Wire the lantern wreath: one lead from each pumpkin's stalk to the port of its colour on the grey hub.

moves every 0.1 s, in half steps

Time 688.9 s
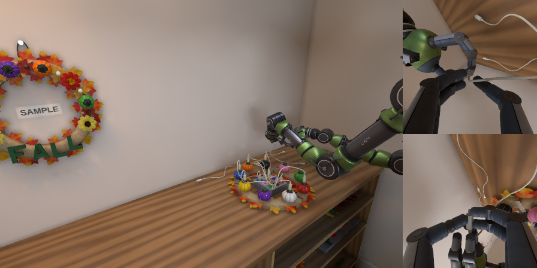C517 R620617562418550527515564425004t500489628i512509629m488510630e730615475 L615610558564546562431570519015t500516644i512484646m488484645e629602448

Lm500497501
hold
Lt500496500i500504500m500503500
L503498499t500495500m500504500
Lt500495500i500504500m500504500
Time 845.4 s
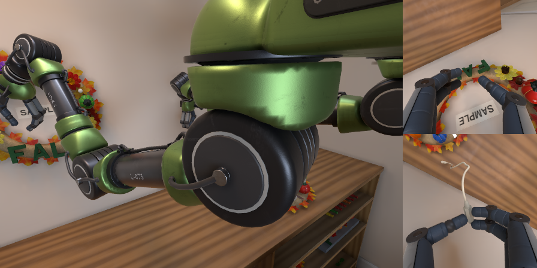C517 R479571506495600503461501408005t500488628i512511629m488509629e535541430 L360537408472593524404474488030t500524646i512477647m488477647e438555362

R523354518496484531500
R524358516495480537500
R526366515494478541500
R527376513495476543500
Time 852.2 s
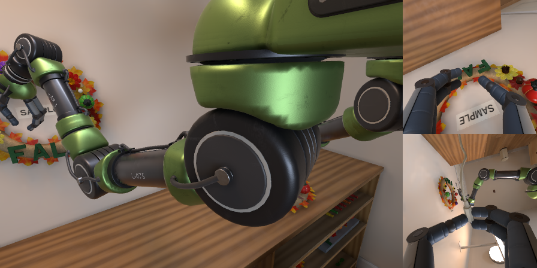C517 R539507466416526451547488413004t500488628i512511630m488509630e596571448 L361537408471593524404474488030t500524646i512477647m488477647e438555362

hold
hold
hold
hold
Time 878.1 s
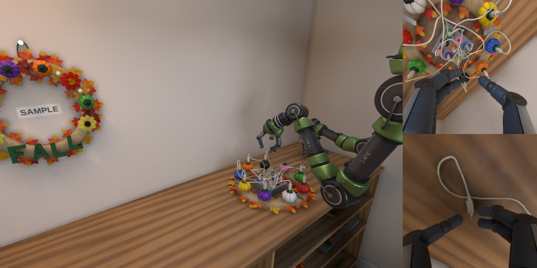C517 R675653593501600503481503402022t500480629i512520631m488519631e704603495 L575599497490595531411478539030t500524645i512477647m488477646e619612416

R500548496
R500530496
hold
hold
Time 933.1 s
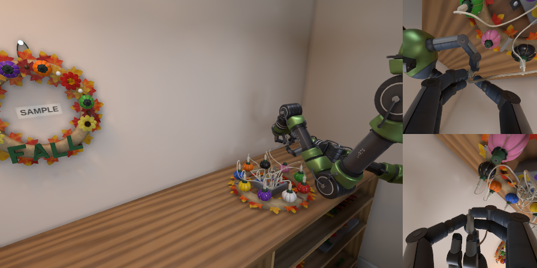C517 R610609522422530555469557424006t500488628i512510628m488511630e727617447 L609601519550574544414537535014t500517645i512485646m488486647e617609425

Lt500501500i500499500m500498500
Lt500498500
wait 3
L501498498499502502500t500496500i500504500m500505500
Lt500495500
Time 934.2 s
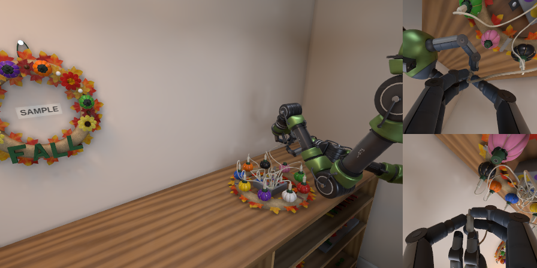C517 R610609522422530555469557424006t500487628i512510628m488512630e727617447 L608601519550575543414537536001t500509646i512490647m488493647e617608426

Lt500499500i500505500
Lt500491496i500507497m500507497
Lt500482489i500514492m500513492
Lt500473483i500522488m500520488
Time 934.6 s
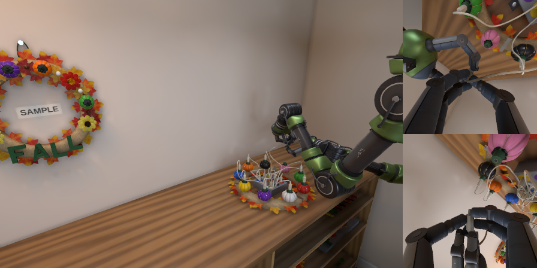C517 R610609522422530555469557424006t500487628i512510628m488512630e727617447 L608601519550575543414537536000t500506644i512491646m488499644e617608426

Lt500475485m500517491
Rt500506497i500495497m500495497
Rt500507497m500494497 Lm500513493
Rt500508496i500494497m500493496
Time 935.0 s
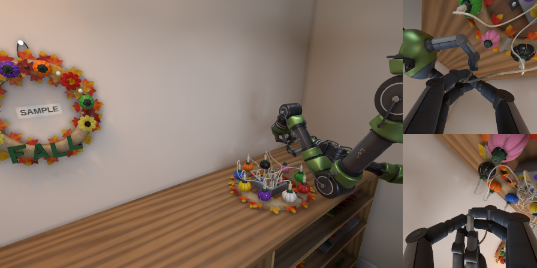C517 R610609522422530555469557424006t500488628i512510628m488511630e727617447 L608601519550575544414536536000t500506644i512492646m488502644e617608426

hold
Ri500493497m500492496
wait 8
Rt500504498i500496498m500496498
Rt500501500i500499500m500499500
Rt500498500i500501500m500501500
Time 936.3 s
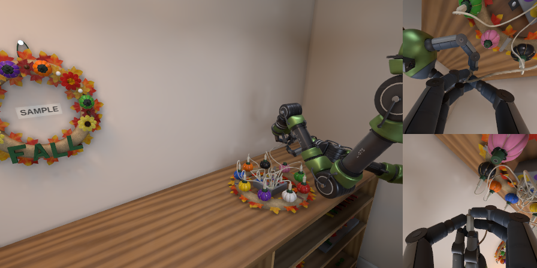C517 R610609522422530555469557424007t500487629i512510628m488512631e727617447 L608601519550575544414536536000t500506644i512492646m488502644e617608426

Rt500497500i500503500m500503500
Rt500496500i500504500m500504500
Rt500495500i500507501m500506500
Rt500496501i500508502
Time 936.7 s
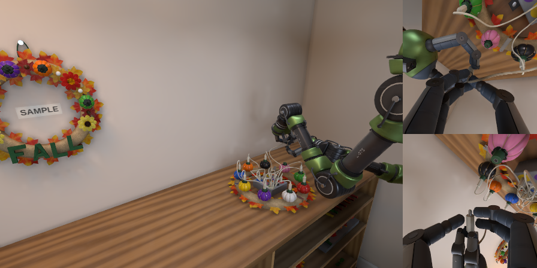C517 R610609522422530555469557424017t500482629i512515629m488517631e727617447 L608601519550575543414537536000t500505644i512491646m488502644e617608426

Ri500505502
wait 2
Rt500499500
hold
R519498495
R552496489
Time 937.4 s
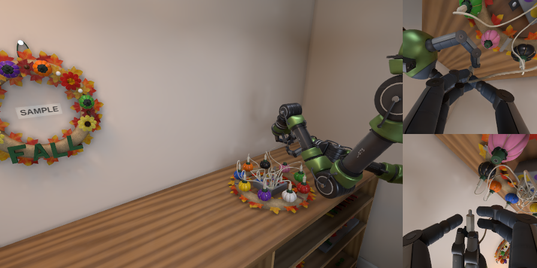C517 R610609522422530555469557424022t500480629i512519630m488519631e728617447 L608601519550575543414537536000t500505644i512491646m488502644e617608426

R584494491498500495500 L499494497499500502500
R607494499492500488500 L497488497495502507500
R610494511488500478500 L496484498489504511500
R601496518482498471500 L497486501486504514500
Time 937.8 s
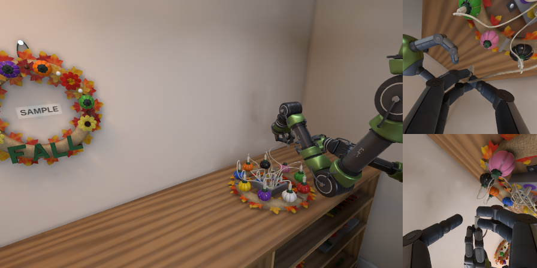C517 R625609522424536554472556422022t500480629i512519630m488519631e738616441 L608600518549577541414535536000t500505644i512491646m488502644e617607428

R586498523478498465500 L500490504483504515500
R574498524477496460500 L502492505480504516500
R568500524476496458500 L503494508480506516500
R562500523475494455500 L503496508480506518500
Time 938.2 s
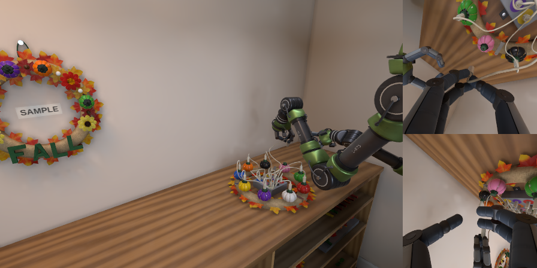C517 R638609526432557547483551415022t500480629i512519630m488519631e739615437 L608599519543584532412532535000t500505644i512491646m488502644e617604434

R557502524473494454500 L505500509480508518500
R555502525473494454500 L507502509480508518500
R553506524472494454500 L506506511480508518500
R550506525473494454500 L508508512481508520500
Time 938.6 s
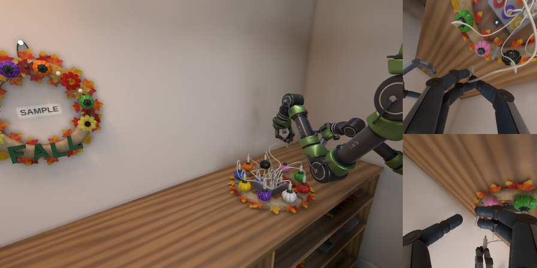C517 R647611530448577536497540409022t500480629i512519630m488519631e730617442 L608599521536591521410527535000t500505644i512491646m488502644e618601440

R548508524473494454500 L508514512481508520500
R548510526473496454500 L508518512482508518500
R547512528473496454500 L508528512480506516500
R546516530473496454500 L508540512483506515500
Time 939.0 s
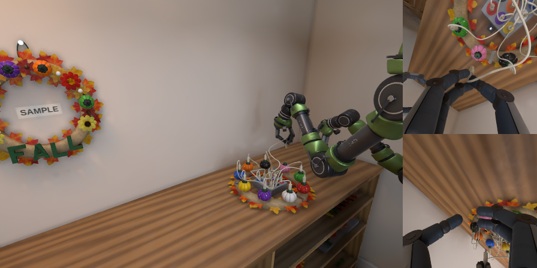C517 R655613534468592523507526404022t500480629i512519630m488519631e719617452 L609602523527596509409522536000t500505644i512491646m488502644e621598444

R544520529473496454500 L508550512486504512500
R542524528475496457500 L507556509
R541534526477498462500 L504558506
R538548524483498469500 L501556503
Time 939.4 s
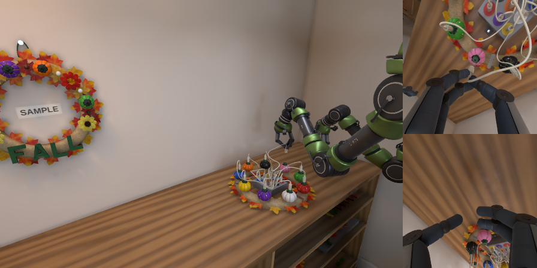C517 R662617539490599509514510401022t500480629i512519630m488519631e712616462 L610611525523597503409520536000t500505644i512491646m488502644e623598444

R529548519488498478500 L502546501
R518534510
hold
hold
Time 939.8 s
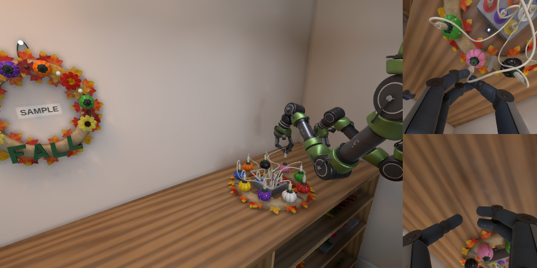C517 R666623541499600503515503401022t500480629i512519630m488519631e711616464 L610617525523597503409520536000t500505644i512491646m488502644e623600442

R501502498
R501500498
hold
L500506496502500501500
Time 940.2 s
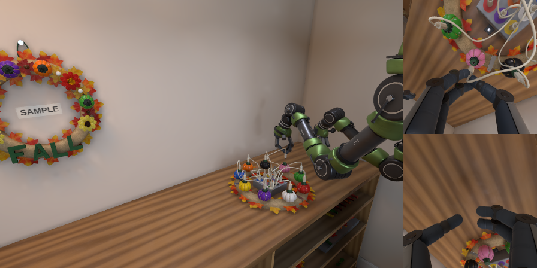C517 R666624542500600503515503401022t500480629i512519630m488519631e711616464 L610617525523597503409520536000t500505644i512491646m488502644e623600442

L502518494507500505500
L503528493508500506500
L503530493
L502526496
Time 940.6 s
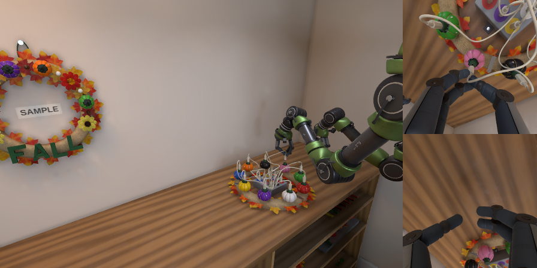C517 R666624542500600503515503401022t500480629i512519630m488519631e711616464 L610620525520598506409517537000t500505644i512491646m488502644e624602438

L501522498
L501518498
hold
hold
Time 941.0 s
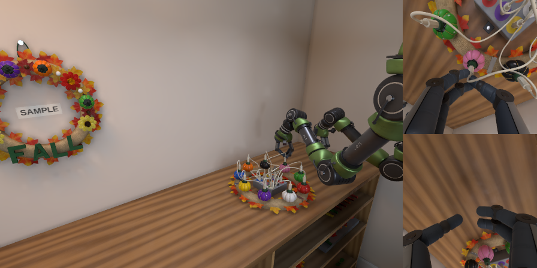C517 R666624542500600503515503401022t500480629i512519630m488519631e711616464 L611623525520598507409516537000t500505644i512491646m488502644e625603437

hold
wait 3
L500510496
L500518496503500499500
L500528496
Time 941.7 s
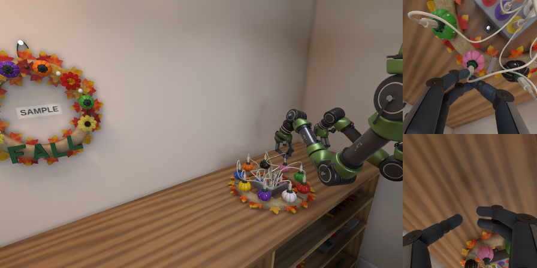C517 R666623541500600503515503401022t500480629i512519630m488519631e711616464 L610624525520598508409516537000t500505644i512491646m488502644e625604436

L500534496
L502534496
L502524496
L500514496
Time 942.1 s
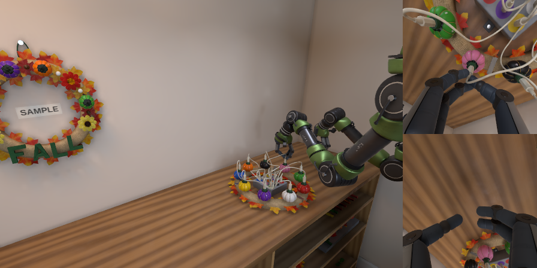C517 R666623541499600503515503401022t500480629i512519630m488519631e711615464 L611625525520598509409516537000t500505643i512491646m488502644e625604436

L500504496
L500498496
L500494496
hold
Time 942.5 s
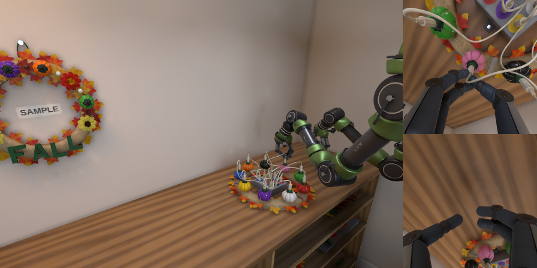C517 R666624542500600503515503401022t500480629i512519630m488519631e711616464 L611625525520598508409516537000t500505644i512491646m488502644e625604436

L500494496
hold
hold
L500496496t500477486i500522489
Lt500486491i500514493m500504496
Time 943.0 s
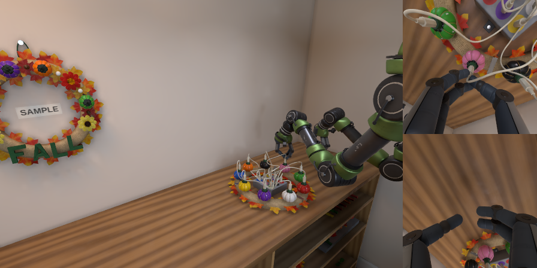C517 R666624542500600503515503401022t500480629i512519630m488519631e711616464 L611625525520598508409516537000t500505644i512491646m488502644e625604436

Lt500504499i500498498m500488501
Lt500517502i500487500m500477503
Lt500520502i500485500m500478503
Lt500517502
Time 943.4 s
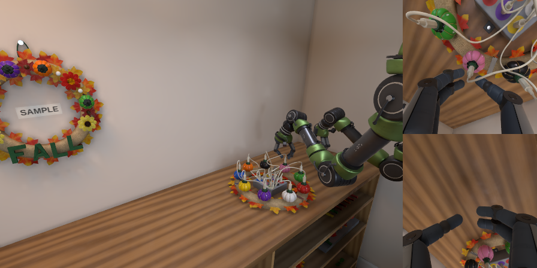C517 R666623541500600503515503401022t500480629i512519630m488519631e711616464 L611624524520598508409516537023t500521645i512480646m488481646e625604436

Lt500507501i500495501
Lt500501500
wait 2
L499494497
L498470495
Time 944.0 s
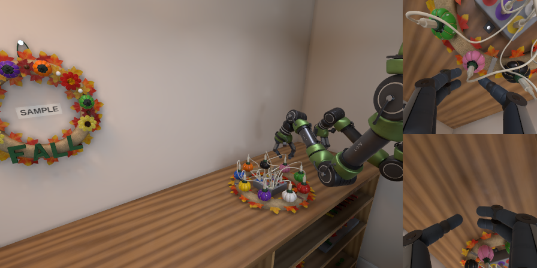C517 R666624542500600503515503401022t500480629i512519630m488519631e711616464 L610624524520598508409516537030t500524645i512477647m488477646e625604436

L492440492
L482414486
L469398476
L454392466504498502500
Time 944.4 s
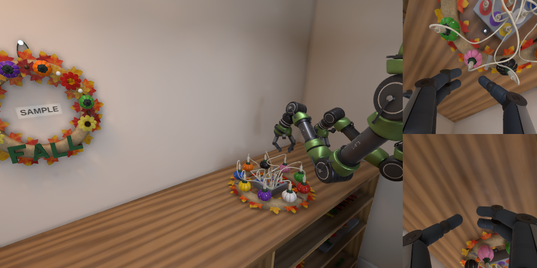C517 R666624542500600503515503401022t500480629i512519630m488519631e711616464 L608614523520598508409516537030t500524645i512477647m488477646e623602439

L439392453508494501500
L428396444518490503500
L418404436526484504500
L415416432532480507500
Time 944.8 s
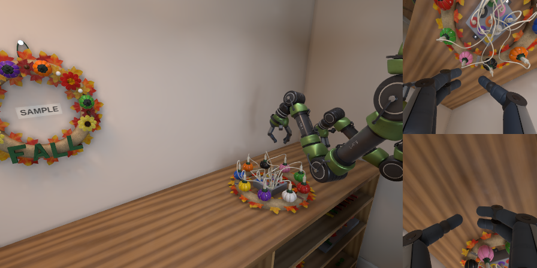C517 R666624542500600503515503401022t500480629i512519630m488519631e711616464 L596596515518596519406511533030t500524645i512477647m488477646e618601439

L414424432536476508500
L417434433537474509500
L420444437539474510500
L425452441540474512500
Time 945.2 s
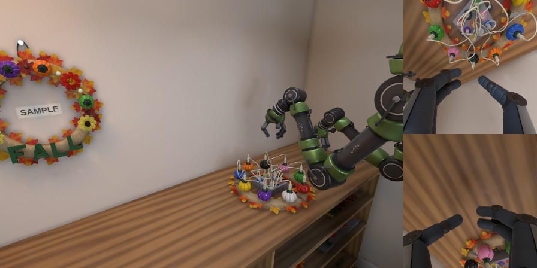C517 R666624542500600503515503401022t500480629i512519630m488519631e711616464 L583585505509591541402500521030t500524645i512477647m488477646e614604433

L431460443538474514500
L435466447537474515500
L444470453532476516500
L460480466523484512500
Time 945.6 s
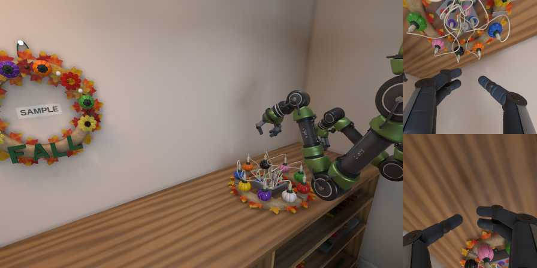C517 R666623541500600503515503401022t500480629i512519630m488519631e711616464 L573580497496582558401490507030t500524645i512477647m488477646e613609424

hold
hold
hold
hold
